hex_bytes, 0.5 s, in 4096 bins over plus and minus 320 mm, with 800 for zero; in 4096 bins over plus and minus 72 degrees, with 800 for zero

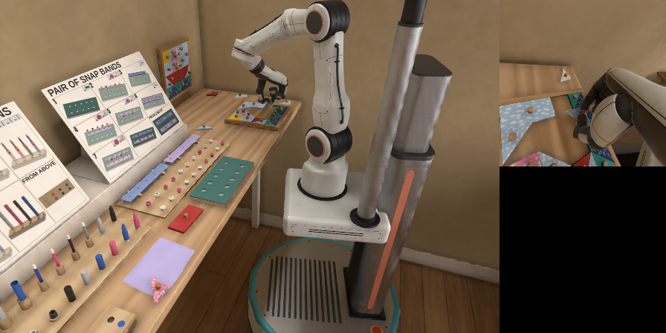R 92 579 1419, 0 100 9, 91 -4 42, 0, tips 24 51 154, 26 81 156, 9 62 99, -14 58 88, -30 57 79. Base. Camera 640, 0 54 84, 100 0 0

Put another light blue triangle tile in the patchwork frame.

8C58AD8BB80B8117E8FFF800800800800800800800800800800800800800800800800800800
